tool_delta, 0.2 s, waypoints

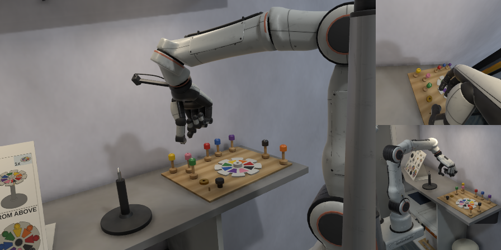R -29 295 923, -3 100 -5, 34 6 94, 27, tips 23 31 158, 24 97 156, 9 62 105, -14 57 94, -31 55 85. Base. Camera 469, -2 26 97, 100 10 0

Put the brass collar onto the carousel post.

R472545557494499493495t501505497i500499500m500500500r500500499l500500500 B500500500
